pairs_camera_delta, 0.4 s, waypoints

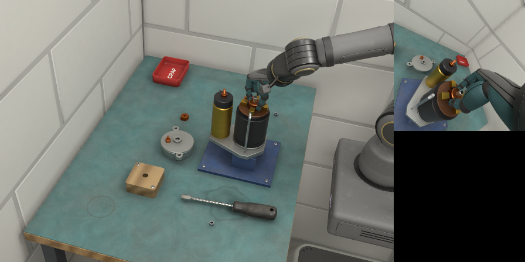R 140 -68 1170, -5 75 66, -50 -59 63, 11, tips 13 23 104, 13 56 105, 5 38 53. Base. Camera 901, 4 -75 -66

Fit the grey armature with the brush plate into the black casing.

position x=-1 y=+6 z=+6 grip=-11 thumb thumb_x=+6 thumb_y=+39 thumb_z=-22 index index_x=+7 index_y=-38 index_z=-22 middle middle_x=+0 middle_y=+0 middle_z=+0 | base forward=+0 left=+0 turn_left=+0.0
